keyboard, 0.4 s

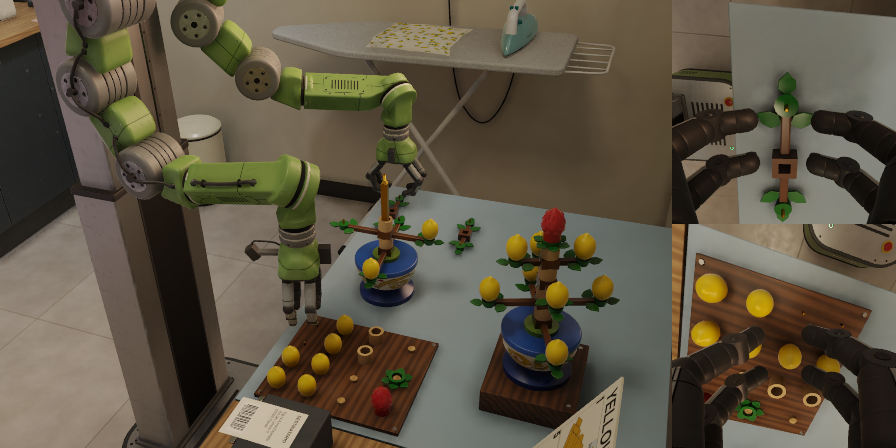R -98 791 1009, 0 100 0, 7 0 100, 27, tips 19 -22 146, 18 21 147, -18 22 146, -18 -22 147. L 101 863 1544, 0 100 0, 94 0 -34, 36, tips 19 26 131, 18 -26 131, -18 -26 130, -18 25 131. Base. Camera 899, -3 52 85, 100 5 0

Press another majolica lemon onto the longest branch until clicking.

R> a22 f17 s17 e15
